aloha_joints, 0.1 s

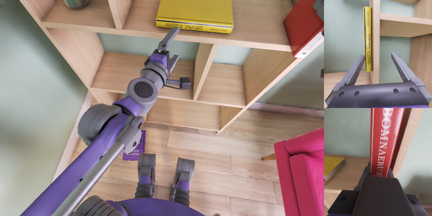R joints 33 -18 75 101 34 -99, 518 -341 1031, 99 0 -14, 0 -100 0, 32. L joints -22 -29 92 68 -7 27, 463 21 911, 95 -26 -19, -22 -10 -97, 80. Torso joints 21. Head 8 64. Camera 69 9 1269, 43 6 -90, 14 -99 0
[-0.382, -0.506, 1.599, 1.180, -0.127, 0.474, 1.00, 0.584, -0.321, 1.310, 1.759, 0.591, -1.728, 0.40, 0.021, 0.139, 1.119]

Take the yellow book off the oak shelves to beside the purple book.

[-0.506, -0.396, 1.682, 1.176, -0.355, 0.375, 1.00, 0.584, -0.322, 1.310, 1.761, 0.591, -1.730, 0.00, 0.021, 0.139, 1.118]
